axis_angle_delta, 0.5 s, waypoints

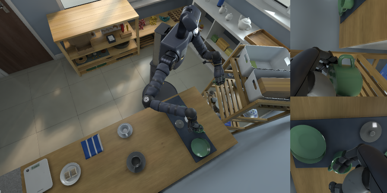R 519 -485 181, 84 26 -47, -44 -18 -88, 24, tips 15 27 125, 23 66 125, 6 67 125, -10 40 66, -21 39 59. L 498 15 181, 62 8 -78, -23 97 -8, 65, tips 15 -7 124, 21 -85 126, 4 -88 125, -12 -86 122, -27 -89 109. Base. Camera 309 -922 1201, -24 39 -89, 84 54 1

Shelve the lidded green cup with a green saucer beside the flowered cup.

right position: 1.8 -14.6 -9.4; rotation: -0.19 0.42 0.89 29.6; gripper: 2.4; thumb: 0.0 0.0 0.0; index: 0.0 0.0 0.0; middle: 0.0 0.0 0.0; ring: 0.0 0.0 0.0; little: 0.1 0.0 0.0
left position: 0.0 0.0 0.0; gripper: 5.0; thumb: 0.0 -2.1 -0.2; index: -0.1 1.2 0.0; middle: -0.1 0.7 -0.1; ring: 0.0 0.4 0.0; little: 0.0 -0.1 0.0
base: 0.0 0.0 0.0
